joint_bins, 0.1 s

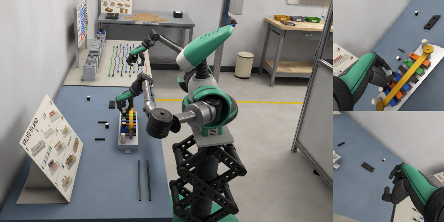R joints 116 106 -73 123 94 -85 19, 380 -419 224, 0 2 -100, 100 0 0, 16, tips 17 25 106, 17 68 108, 7 44 74, -10 40 66, -21 39 59. L joints 101 40 -79 126 65 -83 66, 439 14 131, 1 -2 -100, -94 34 -2, 4, tips 15 -33 124, 16 -59 125, 7 -45 62, -10 -43 56, -22 -41 51. Torso joints 216. Base. Camera 421 1564 897, -11 -89 -44, -99 9 7

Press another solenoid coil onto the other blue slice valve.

128 128 128 128 128 128 128 42 128 128 128 128 128 128 128 128 128 128 128 128 128 128 128 128 128 128 128 128 128 128 0 128 128 128 128 128 128 128 128 128 128 128 128 128 128 128 128 128 128 128
